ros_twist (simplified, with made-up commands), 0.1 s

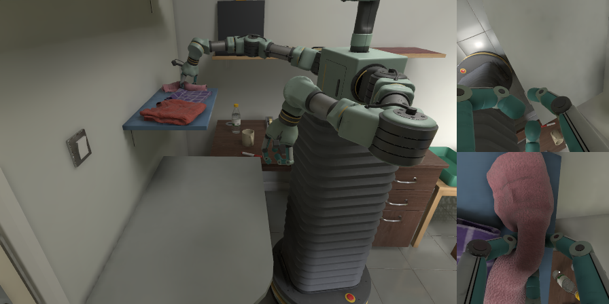R 687 -553 1164, 36 -30 -88, -51 -85 8, 26, tips 0 -24 147, 17 10 147, -17 10 147. L 392 232 1115, 26 -17 -95, 97 4 25, 10, tips 0 0 146, 16 -10 108, -17 -10 108. Base. Camera 593 942 1543, -9 -87 -48, -99 11 -2

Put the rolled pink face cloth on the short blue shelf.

right_twist: {linear: {x: -0.018, y: 0.003, z: 0.002}, angular: {x: 0.02, y: 0.03, z: 0.07}}
right_gripper: {position: 0.025}
right_thumb: {thumb_x: 0.000, thumb_y: 0.000, thumb_z: 0.000}
right_index: {index_x: 0.000, index_y: 0.000, index_z: 0.000}
right_middle: {middle_x: 0.000, middle_y: 0.000, middle_z: 0.000}
left_twist: {linear: {x: -0.003, y: -0.003, z: 0.002}, angular: {x: 0.00, y: 0.00, z: 0.00}}
left_gripper: {position: 0.010}
left_thumb: {thumb_x: 0.000, thumb_y: 0.000, thumb_z: 0.000}
left_index: {index_x: 0.000, index_y: 0.000, index_z: 0.000}
left_middle: {middle_x: 0.000, middle_y: 0.000, middle_z: 0.000}
cmd_vel: {linear: {x: 0.000, y: 0.000}, angular: {z: 0.00}}
